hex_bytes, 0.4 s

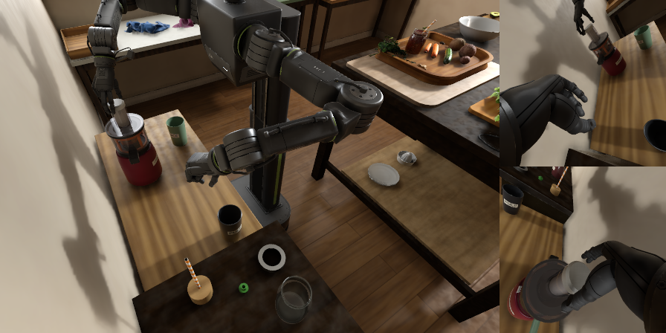R -456 526 786, -2 100 -1, 1 -1 -100, 81, tips 13 -8 104, 20 86 105, 6 86 105, -9 34 51, -18 33 46. L -115 517 440, -13 99 6, 90 14 -41, 21, tips 12 -16 104, 17 -61 105, 4 -38 98, -8 -34 55, -18 -33 50. Base. Camera 887, 0 73 68, 100 0 0

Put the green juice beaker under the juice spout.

7ED7BD6E87F58027B94748008C680A80075A80980176080280280482A7FB7F0835800800800800800800BF9800800800800800800800800800800800800800800800800800800
